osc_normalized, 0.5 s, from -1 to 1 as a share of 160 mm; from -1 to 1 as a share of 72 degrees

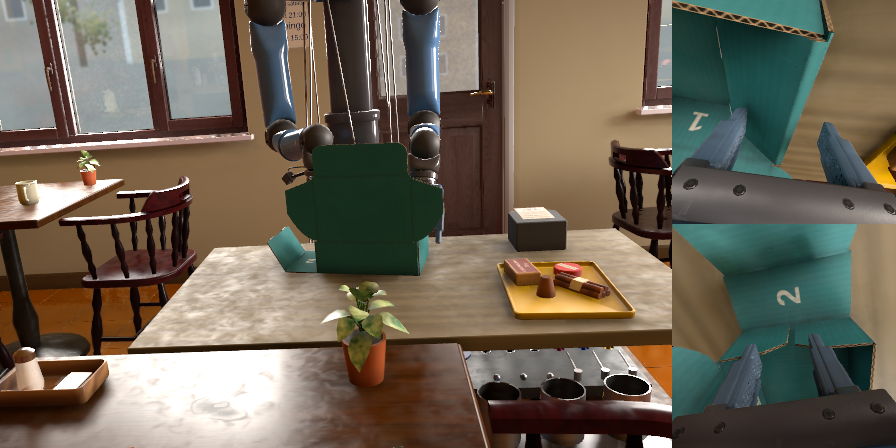R 435 -65 85, 8 -1 -100, -98 20 -8, 52. L 494 166 73, 41 -12 -91, 21 98 -3, 77. Base. Camera 1863 85 484, -96 -8 -26, -6 100 -7

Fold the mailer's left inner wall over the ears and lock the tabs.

[0.000, 0.000, 0.000, 0.000, 0.000, 0.000, -0.11, 0.000, -0.004, -0.234, 0.107, -0.022, -0.001, -0.33, 0.000, 0.000, 0.000]
